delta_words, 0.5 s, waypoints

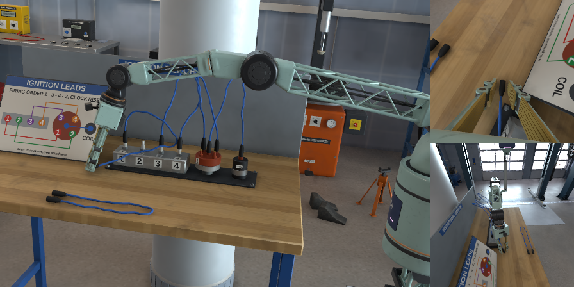R -403 659 1536, -31 95 -6, -19 0 98, 34. Base. Camera 692, 2 34 94, 100 -7 0

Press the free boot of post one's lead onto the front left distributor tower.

R right 0 tipaway 0 close 34 B500500500
